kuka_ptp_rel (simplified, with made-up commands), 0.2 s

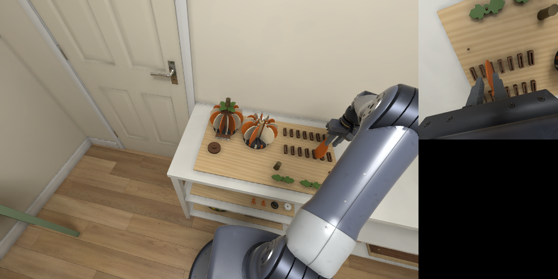R joints 25 54 60 0 65 -25, 581 -243 973, 1 0 -100, 0 100 0, 20. Torso joints 570. Base. Camera 15 169 1589, 60 14 -79, 22 -97 0

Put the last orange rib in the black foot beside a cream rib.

PTP_REL {A1 -0.05, A2 1.10, A3 0.56, A4 0.00, A5 -1.65, A6 0.04}
